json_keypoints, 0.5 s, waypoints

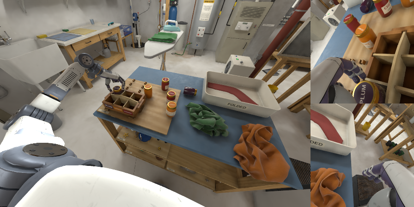R 460 -397 242, 0 0 -100, 88 -48 0, 96, tips 15 -12 123, 21 106 124, 4 106 125, -13 107 122, -28 104 102. L 530 457 108, 1 0 -100, -72 70 -1, 64, tips 15 -7 124, 24 -86 125, 6 -86 125, -10 -41 61, -22 -40 54. Camera 124 29 543, 63 24 -74, 36 -93 0
{"right": {"points": [459.6, -396.7, 362.5, 408.5, -369.0, 242.5, 510.6, -424.1, 242.4], "thumb": [14.9, -12.0, 123.1], "index": [21.1, 105.7, 124.2], "middle": [4.0, 106.3, 125.3], "ring": [-12.5, 106.7, 121.6], "little": [-28.1, 104.4, 102.2]}, "left": {"points": [529.5, 457.2, 228.2, 500.3, 485.9, 107.9, 560.1, 427.4, 108.5], "thumb": [14.7, -7.4, 124.3], "index": [24.2, -86.0, 125.5], "middle": [6.3, -86.1, 125.5], "ring": [-9.6, -40.8, 60.5], "little": [-21.9, -40.2, 54.3]}}

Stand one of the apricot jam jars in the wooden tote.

{"right": {"points": [459.7, -396.6, 362.5, 408.4, -369.1, 242.6, 510.6, -424.0, 242.4]}, "left": {"points": [535.1, 445.6, 267.9, 505.7, 474.5, 147.6, 565.9, 415.7, 148.2], "thumb": [14.8, -6.9, 124.3], "index": [24.2, -87.0, 125.4], "middle": [6.3, -86.1, 125.6], "ring": [-9.6, -40.4, 65.7], "little": [-21.3, -39.4, 58.4]}}
